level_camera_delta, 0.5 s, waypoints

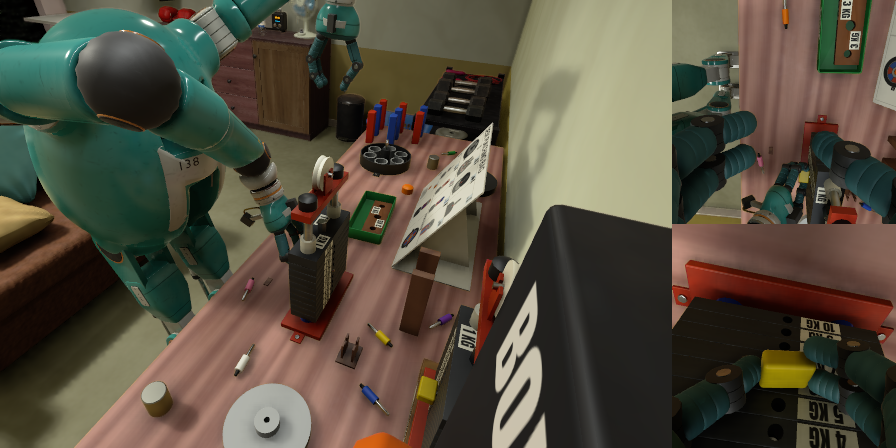R -53 514 567, 39 91 -16, 16 10 98, 25, tips 0 -21 145, 12 20 146, -12 22 146. L 3 218 816, -5 100 2, 93 6 -37, 34, tips 0 26 146, 12 -25 147, -12 -25 147. Base. Camera 623, 3 60 80, 100 -4 0

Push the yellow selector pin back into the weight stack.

R499501499516500493485t500513496i500490497m500488496 L500500500t500500500i500500500m500500500 B500500500
